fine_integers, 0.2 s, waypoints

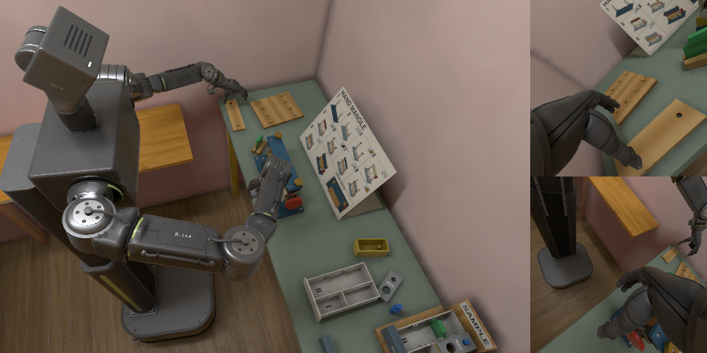R 450 -14 1054, 8 -34 -94, -45 83 -34, 67, tips 13 0 105, 20 79 106, 5 79 106, -8 34 55, -18 33 50. L 424 575 935, 11 0 -99, -99 -5 -11, 80, tips 12 7 104, 20 -86 105, 5 -86 105, -9 -34 55, -18 -33 50. Base. Camera 353 -565 2050, 11 54 -83, 99 -14 3
45016,-1421,105368,7314,-30034,5579,6664,1304,-29,10495,1979,7892,10571,542,7897,10556,-802,3401,5513,-1813,3313,4974,42413,57488,93514,-22251,21110,-1255,8049,1239,724,10420,2010,-8585,10529,491,-8585,10531,-866,-3429,5509,-1763,-3317,4957,0,0,0

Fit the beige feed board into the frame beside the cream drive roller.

44503,285,104772,10040,-29185,7546,6707,1297,-29,10492,1976,7909,10569,539,7914,10556,-802,3405,5501,-1791,3322,4947,41068,60189,90462,-23463,20757,-90,8011,1245,722,10422,2005,-8582,10531,487,-8601,10530,-872,-3450,5434,-1733,-3320,4973,-9,-7,1
